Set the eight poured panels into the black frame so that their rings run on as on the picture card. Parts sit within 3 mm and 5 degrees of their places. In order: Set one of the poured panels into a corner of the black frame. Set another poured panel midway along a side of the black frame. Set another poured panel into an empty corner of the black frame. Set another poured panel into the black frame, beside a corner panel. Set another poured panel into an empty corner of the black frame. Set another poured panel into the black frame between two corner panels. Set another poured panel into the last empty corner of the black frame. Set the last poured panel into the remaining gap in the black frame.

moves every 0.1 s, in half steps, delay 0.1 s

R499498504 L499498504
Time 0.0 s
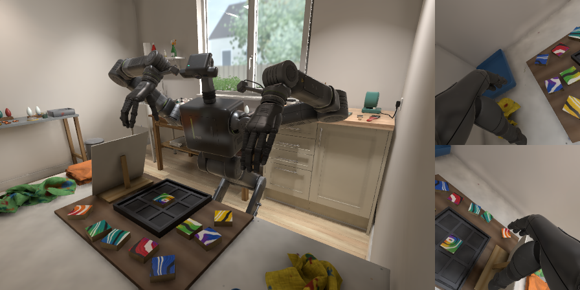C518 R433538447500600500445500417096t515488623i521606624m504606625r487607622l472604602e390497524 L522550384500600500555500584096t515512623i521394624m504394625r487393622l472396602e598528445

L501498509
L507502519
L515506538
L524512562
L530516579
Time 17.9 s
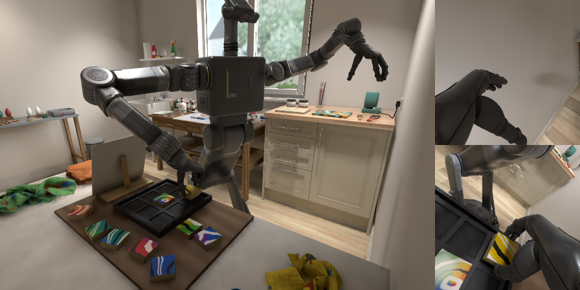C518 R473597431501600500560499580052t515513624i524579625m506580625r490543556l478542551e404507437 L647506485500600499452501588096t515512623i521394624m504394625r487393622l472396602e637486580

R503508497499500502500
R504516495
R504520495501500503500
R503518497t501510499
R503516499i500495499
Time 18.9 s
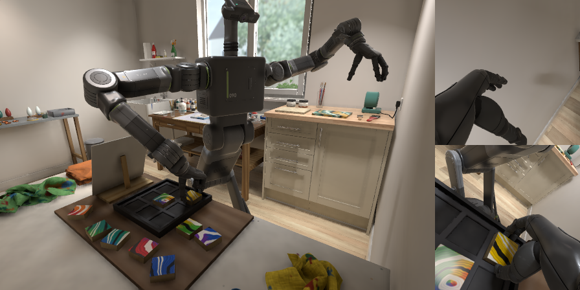C518 R474604430499600500560500580052t515513624i524579625m506580625r490543556l478542551e407508433 L647506485500600499452501588096t515512623i521394624m504394625r487393622l472396602e637486580

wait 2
R500502500t500506500i500497500m500497500
Rt500500499i500500499m500500499
Rt500499500i500501500m500501500
R499498497t500499500i500502500m500502500
R499490497t500498500i500503500m500503500
R501480498i500502500
R501470496i500502500r500500501
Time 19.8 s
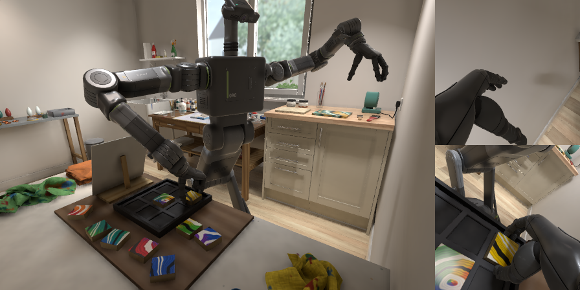C518 R474603430499600500560500580056t515511624i524582625m506582625r490543556l478542551e407508433 L647507485500600499452501588096t515512623i521394624m504394625r487393622l472396602e637486580

R503464490500502500500r500499502l500499501
R508466473500504500500r500498506l501498505
R515472452500506500500t500501500r500499504l500499504e514490481
R524486426500508500500r500497504l500500504
R530494405500510500500r500498504l501499504
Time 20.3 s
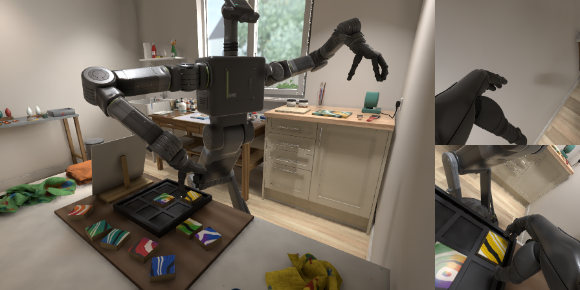C518 R475596426500600500562500579059t515510624i524584625m506583625r490541561l478540555e406506434 L647506485500600499452501588096t515512623i521394624m504394625r487393622l472396602e637486580

R534500393500512500500
R536500387500514500500l501499503
R536500387500514500500r500501501
R534502391498512499500r500501501
R531508401498512499500r500501501
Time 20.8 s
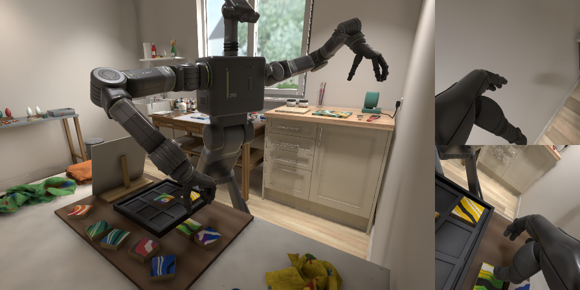C518 R483595402500600501569500572058t515510624i524584625m506583625r490539565l479539559e420508421 L647507485500600499452501588096t515512623i521394624m504394625r487393622l472396602e637486580

R528512412498510499500
R519510439500508500500
R513504460
R504500482498502499500
hold
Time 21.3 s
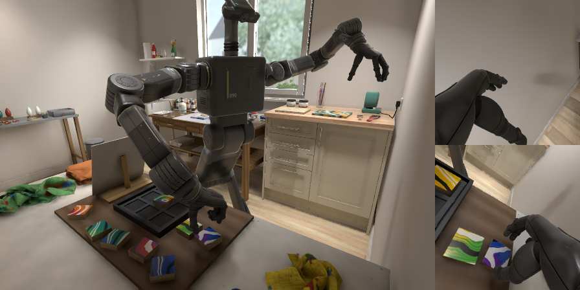C518 R490598381500600501575499566058t515510624i524584625m506583625r490540566l479539560e433512414 L647507484500600500452501588096t515512623i521394624m504394625r487393622l472396602e637486580

hold
hold
hold
hold
R500510500t500498500i500502500m500502500
R501522498t500495500i500505500m500505500
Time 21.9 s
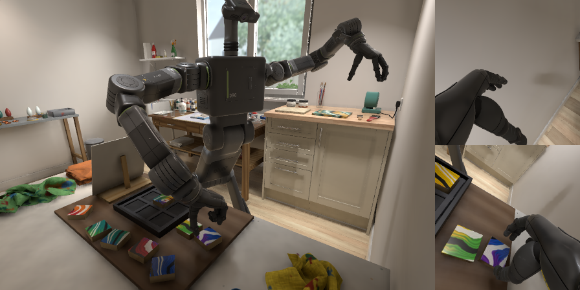C518 R490597380500600500575500566058t515510624i524584625m506583625r490540566l479539560e433512414 L647507485500600500452501588096t515512623i521394624m504394625r487393622l472396602e637486580

R500532500499500502500
R500534500
R500528500
R500518500
R500508500
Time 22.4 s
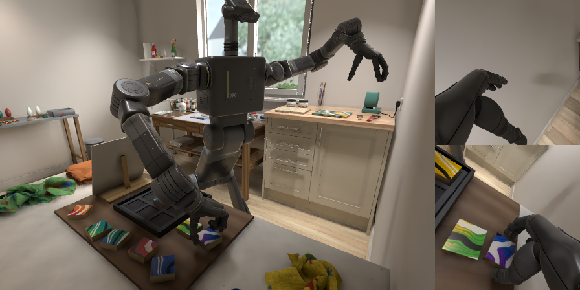C518 R490605380500600500575500566068t515506624i524588625m507588625r490540566l479539560e436516413 L647507484500600500452501588096t515512623i521394624m504394625r487393622l472396602e637486580

hold
hold
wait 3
R497498501
hold
hold
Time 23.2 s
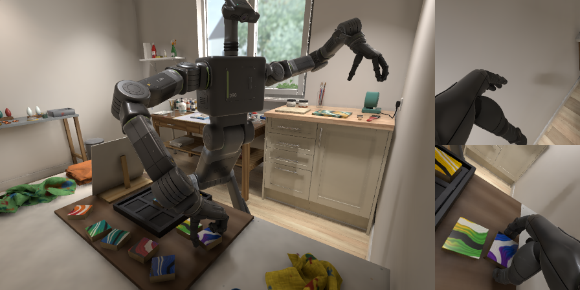C518 R490606380500600500575501566068t515506624i524588625m507588625r490540566l479539560e437516413 L647507484500600500452501588096t515512623i521394624m504394625r487393622l472396602e637486580

hold
Rt500507500i500495500m500495500
hold
Rt500507500i500495500m500495500
Rt500505500i500495500m500495500
Rt500501500i500499500m500499500
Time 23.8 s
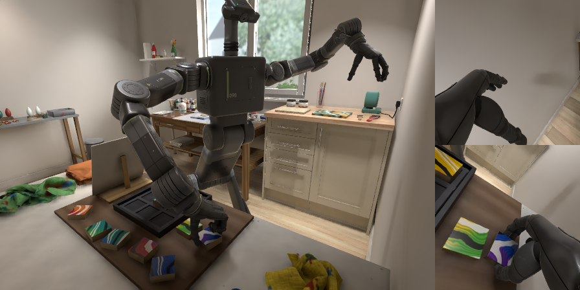C518 R490606380500600500575501566057t515512624i524584625m506584625r490540566l479539560e437516413 L647507484500600499452501588096t515512623i521394624m504394625r487393622l472396602e637486580

Rt501510500i499495500m500495500r500500499l500500499
Rt502523496i499490499m500490498r500500497l500500497
Rt502532493i499485498m499485496l501500497
R499492502t502527494i499487498m499487497r500500497
R499482502t501523495r500500497l501501498e496484499
R497466501t501519497i499489499m500490498l501500498
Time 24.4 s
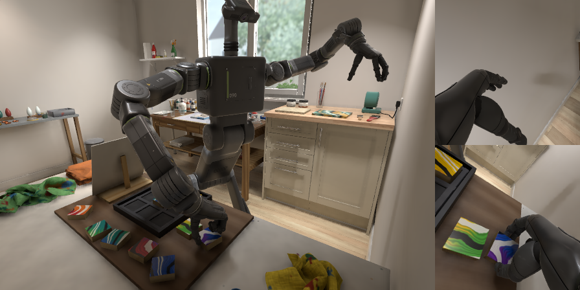C518 R490605380500600500575501566050t515516624i524581625m506581625r490540563l479539557e436516413 L647507484500600500452501588096t515512623i521394624m504394625r487393622l472396602e637486580

R497454501500498500500t500515498i500492500m500492499r500500497l500500498
R487452507500488500500t500511499i500494500m500494499r500500497l500500498
R474460515500474500500t500509499i500495500m500495499l500500498
R456472528502458501500t500507499m500496499r500501498l500501498
R441486540502442501500i500496499
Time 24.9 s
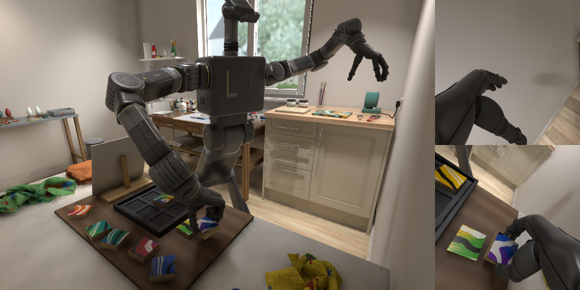C518 R488596381500600499569501572052t515514624i524581626m506581625r490540559l479540553e433510414 L647507485500600500452501588096t515512623i521394624m504394625r487393622l472396602e637486580

R431496547500430500500t501510499i500495499m500495499l500501499
R423500551501424498500t501513498i500494499m500494499r500501499l500501499
R421500551502422501500t501514499
R420498552502422501500r499501499l500501499
R423498551500422500500t501513499i499494500r499501499e466484521
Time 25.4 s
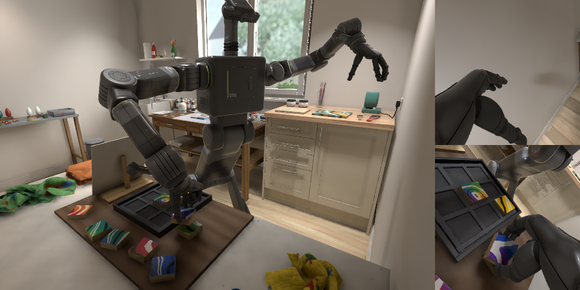C518 R470594393500600500518500598052t515514624i524581625m507581625r490541557l478541552e427508417 L647507484500600500452501588096t515512623i521394624m504394625r487393622l472396602e637486580

R422498553502422501500e466484523
R423502551501422503500
R421508551499422502500t501511498r500501499
R426512548500426500500
R434512544502434501500
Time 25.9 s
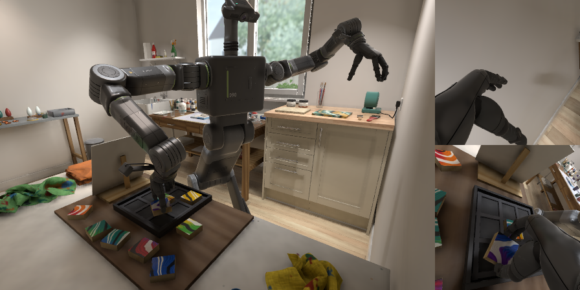C518 R450595405500600500451500587052t515514624i524581625m507581625r490542556l478542551e416505424 L647507485500600499452501588096t515512623i521394624m504394625r487393622l472396602e637486580

R449508534502448501500t501512499
R465504525499464502500
R481500513499480502500
hold
R500500500
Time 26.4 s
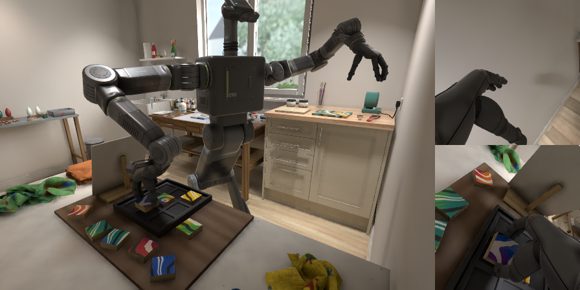C518 R439597413500600500421500561052t515514624i524581625m507581625r490543556l478542551e408505432 L647506485500600499452501588096t515512623i521394624m504394625r487393622l472396602e637486580

hold
hold
hold
hold
R501508498
R501518498498500499500
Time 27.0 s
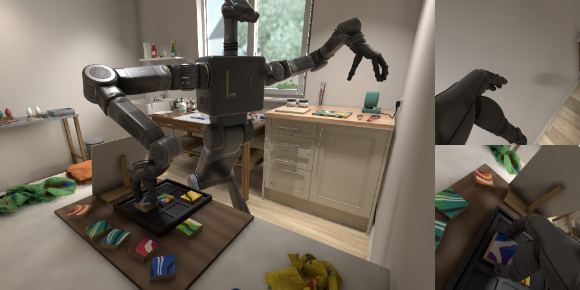C518 R438597413500600500420500560052t515514624i524581625m507581625r490543556l478542551e408505432 L647506485500600499452501588096t515512623i521394624m504394625r487393622l472396602e637486580

R501522498
R501520498
R501516498
R501514498
R501510498
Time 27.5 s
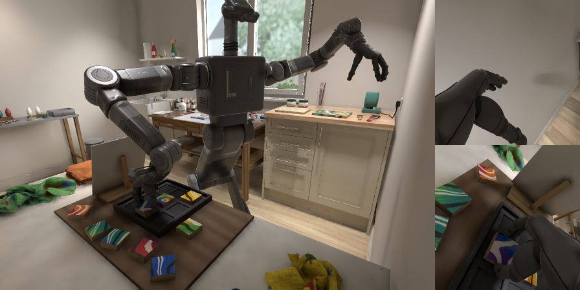C518 R438602413500600500420500560052t515514624i524581625m507581625r490543556l478542551e410506430 L647507485500600499452501588096t515512623i521394624m504394625r487393622l472396602e637486580

R500508500
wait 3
R500502500t500506500i500497500m500497500
Rt499500500i500499500m500499500
Rt500499500i500501500m500501500
R501498498t500499500i500502500m500502500
R501490498t500498500i500503500m500503500
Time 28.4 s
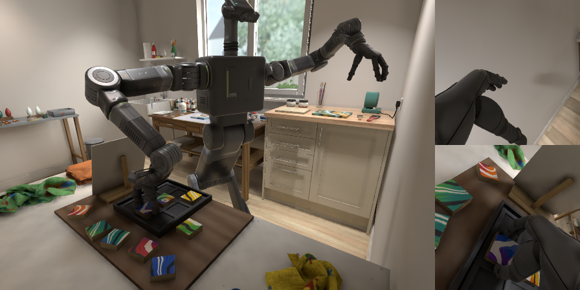C518 R438604413500600499420500560054t515512624i524581625m507581625r490543556l478542551e411507429 L647507485500600499452501588096t515512623i521394624m504394625r487393622l472396602e637486580

R501480498
R498470499500502500500t500498500i500501500m500501500r500500501l500500501
R497464497500506500500r500499504l501498503
R490464493500518500500r500497505l500499503
R481472486500532500500r500498506l501498505
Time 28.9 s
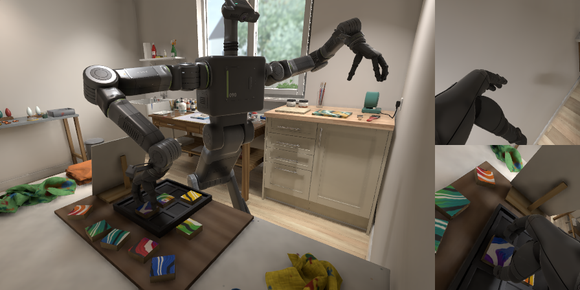C518 R438599413500600499421500562059t515510624i524584625m507584625r490542557l478541552e408506432 L647507485500600499452501588096t515512623i521394624m504394625r487393622l472396602e637486580

R469486478500548500500r500499503l500499503
R459494470500562500500r500500502
R454500467500570500500r500500502l500500502
R452500466500574500500
R454500467500574500500r500500502
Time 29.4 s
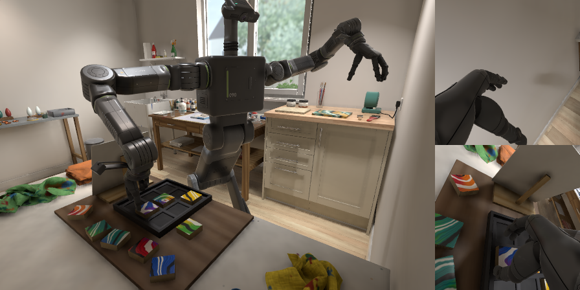C518 R430595407500600499454501589059t515510624i524584625m507584625r490540563l478539557e405505435 L647507485500600499452501588096t515512623i521394624m504394625r487393622l472396602e637486580

R453498468500572500500r500500502l501500502
R454498467500572500500r500500502
R451500468500574500500
R454504467500574500500
R453506468500572500500
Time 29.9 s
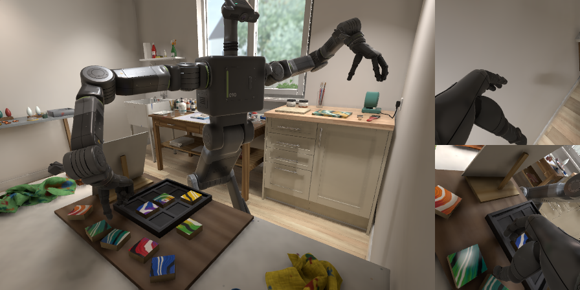C518 R418595399500600500517500599059t515510624i524584625m507584625r490540566l479539559e405506435 L647506485500600499452501588096t515512623i521394624m504394625r487393622l472396602e637486580

R457508470498566499500
R462508473498556499500
R474506481500540500500
R485502489500526500500
R495500494500512500500
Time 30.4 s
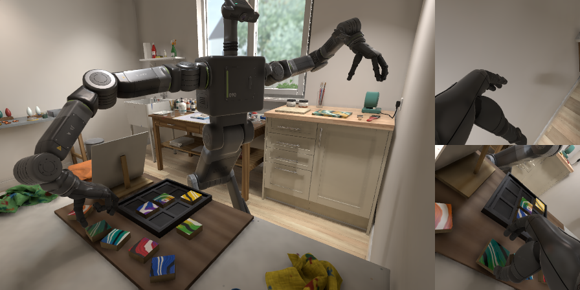C518 R408597392501600500565500576059t515510624i524584625m507584625r490540566l479539559e407509433 L647506485500600499452501588096t515512623i521394624m504394625r487393622l472396602e637486580

R501498498
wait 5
R503498499
hold
hold
R505510497499502502500t500495500i500504500m500504500
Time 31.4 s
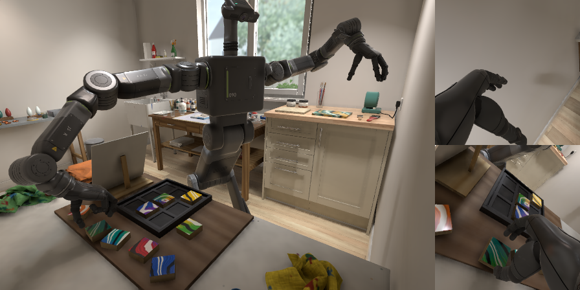C518 R407597391501600500569500573059t515510624i524584625m507584625r490540566l479539560e408510433 L647506485500600499452501588096t515512623i521394624m504394625r487393622l472396602e637486580

R507522498
R507532498i500504500
R503532497
R503528499
R501518498
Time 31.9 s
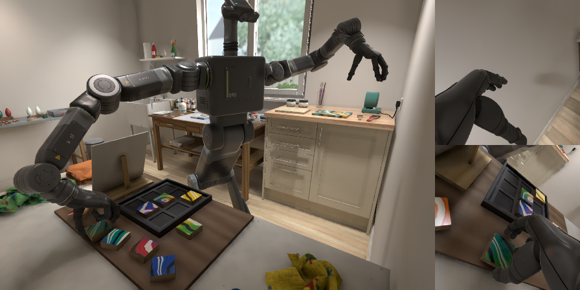C518 R408604391500600500570500572068t514505624i524588625m507588625r490540566l479539560e410513430 L647506485500600499452501588096t515512623i521394624m504394625r487393622l472396602e637486580

hold
R502500501
R502498501
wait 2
Rt501505500i500495500m500495500
Ri500490500
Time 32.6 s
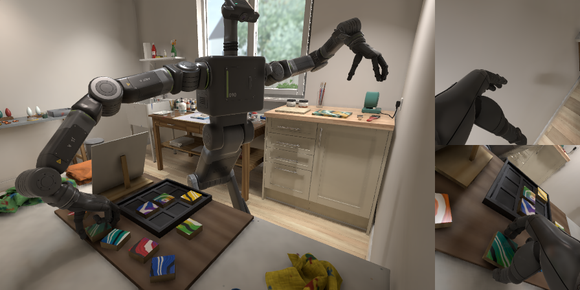C518 R408606391500600500569500572068t514505624i524588625m507588625r490540566l479539560e412514430 L647506485500600499452501588096t515512623i521394624m504394625r487393622l472396602e637486580

Ri500495500m500495500
Rt500504500i500495500m500495500
Rt500504500
Rt500504500
Rt500506500i500497500m500498500
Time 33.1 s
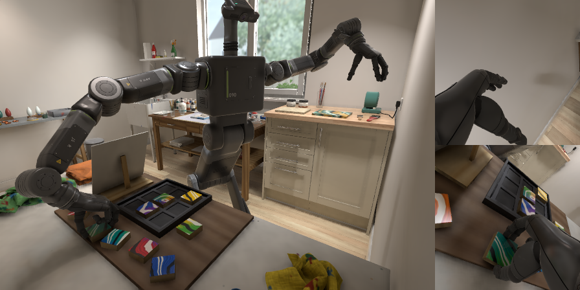C518 R408606391500600500569500572055t515511624i524581626m507581625r490540566l479539560e412514430 L647506485500600499452501588096t515512623i521394624m504394625r487393622l472396602e637486580

Rt501518498i499491499m499492498r500500497l500500498
Rt502529494i499486497m499486496
Rt502525495i499487498m499488497r500500497l501500497
R500492500t501523496m500488498r500500497
R500482500t501518497i499490499m500490498r500500497l501501498
R502466501t500514498i499492499m500492499r500500497l500500498
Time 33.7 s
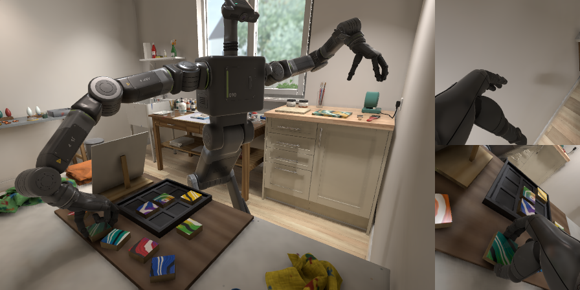C518 R408605391500600500569500572051t515514624i524579625m506579625r490540562l479539556e412514430 L647506485500600499452501588096t515512623i521394624m504394625r487393622l472396602e637486580

R505454504500498500500t500510499i499494500m500494499r500500497l500500498
R510452514500488500500t500508500i500495500m500495500l500500498
R520460529502476501500t500507500m500496500r500501498l500501498
R534472551502460501500i500496499
R547484569500444500500r500502499l500501499
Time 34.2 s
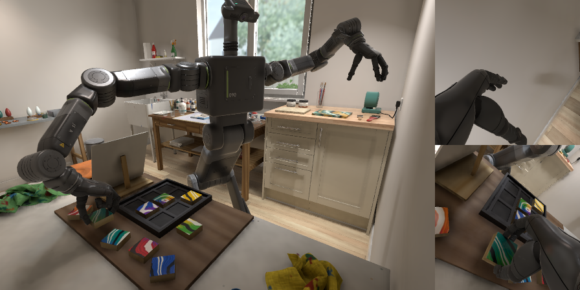C518 R411595395500600500561500579052t515512625i524579626m506579626r490540558l479540553e405508435 L647506485500600499452501588096t515512623i521394624m504394625r487393622l472396602e637486580

R555494585500432500500t501510499m500496499
R558498590502428501500t501511499i499495500r500501499l500501499
R559498592503426499500t501512499m500495499r499501499
R561498593503426499500t501511499r499501498
R561498593503426499500l500500499e490500518
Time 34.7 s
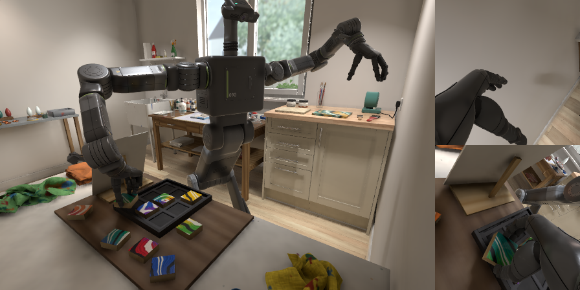C518 R422594414499600499512501599052t515512625i524579625m506579626r490542557l478542552e398504446 L647506485500600499452501588096t515512623i521394624m504394625r487393622l472396602e637486580

R561498593502426501500e496504507
R560502595502426501500e502506494
R561506593503426499500t500509499
R558510588503430499500
R552512580503436499500e531518449
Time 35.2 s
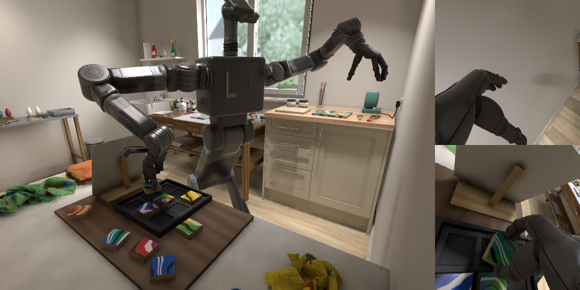C518 R437595438500600499450500587052t515512625i524579626m506579626r489543556l478542551e397505447 L647506485500600499452501588096t515512623i521394624m504394625r487393622l472396602e637486580

R541510561502450501500e533518450
R527504540500466500500m500496499
R514502521500482500500r500500501
Ri500496500l501500501
R502498501503498499500t501509499
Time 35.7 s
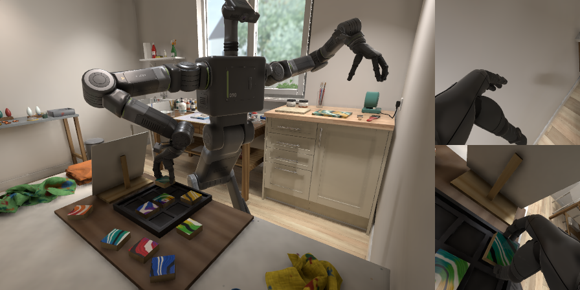C518 R446597452500600499420500560052t515512624i523579626m506579626r490543556l478542551e404509437 L647507485500600499452501588096t515512623i521394624m504394625r487393622l472396602e637486580

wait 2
R501500498
hold
R499500497
R499502497t500508500
hold
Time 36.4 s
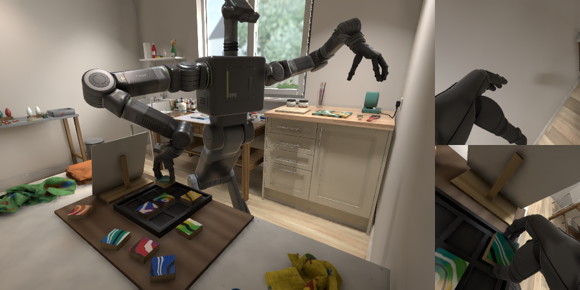C518 R446597452500600500420500560052t515512624i524579626m507579626r490543557l478542552e404509437 L647507485500600499452501588096t515512623i521394624m504394625r487393622l472396602e637486580

R501500498
hold
hold
R501508498499500502500t500510499
R500516500
R500520500499502502500i499495499
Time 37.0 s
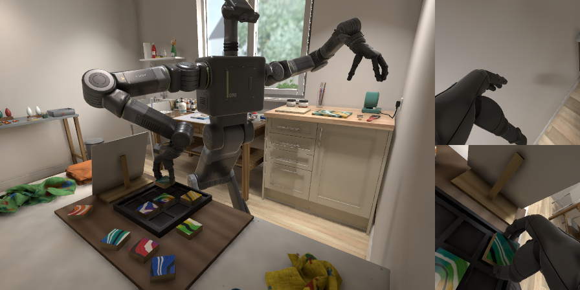C518 R446598452500600500420500560052t515512625i524579626m507579625r490543557l478542552e405509436 L647506485500600499452501588096t515512623i521394624m504394625r487393622l472396602e637486580

R500518500499502502500t501509499
R501516498
R501514498
R501510498
R501508498t500510500m500495499r500501499l500500499
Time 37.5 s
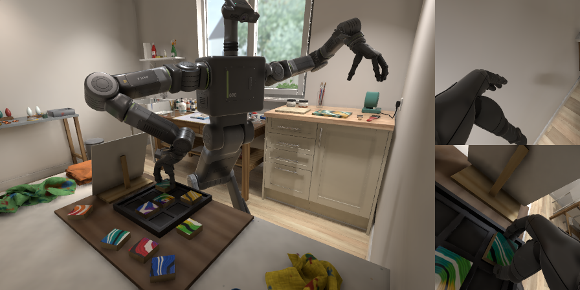C518 R445602452499600500421499561052t515512624i523579625m507579625r490543557l478542552e407511434 L647506485500600499452501588096t515512623i521394624m504394625r487393622l472396602e637486580

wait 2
Rt501511499
Rt501512499i500494500m500494499
hold
R499498497
R499492497
R499490497503500499500
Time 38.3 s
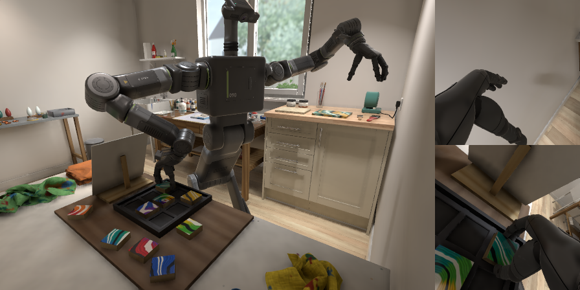C518 R446603452499600500421499561052t515512625i524579626m507579625r490543556l478542551e407512433 L647507485500600499452501588096t515512623i521394624m504394625r487393622l472396602e637486580

R501494498506500495500t501510499i500495499m500495499
R501500498506500495500t501509499
R501504498
R501506498
R500508500
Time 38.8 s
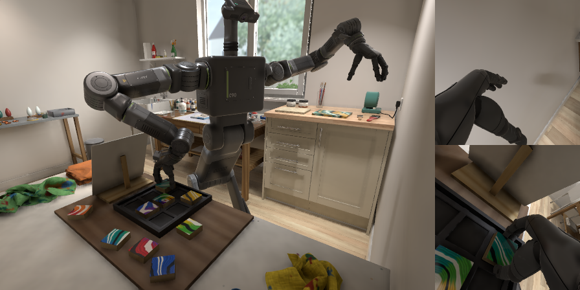C518 R445603452501600503421499561052t515512625i524579625m507579625r490543556l478542551e406511435 L647506485500600499452501588096t515512623i521394624m504394625r487393622l472396602e637486580

R499506497
R499504497
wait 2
Rt500505500i500498500m500498500
R501502498t500501500i500500501m500500501
Rt500499500i500501500m500501500
R501498498t500498500i500502500m500502500
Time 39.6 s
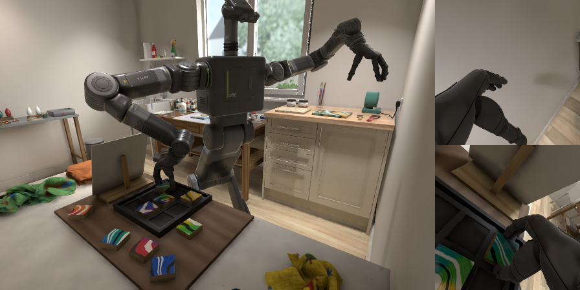C518 R445604452501600503421499561053t515511625i524579626m507579626r490543556l478542551e407511434 L647507485500600499452501588096t515512623i521394624m504394625r487393622l472396602e637486580

R499490497t500498500i500502499m500502499
R499480497t500498500i500502500m500502500
R499470496t500499500i500503500m500503500r500499501l500499501
R499464489500498500500t500501500r500500503l500500503
R493466470500496500500r500499504l500499503
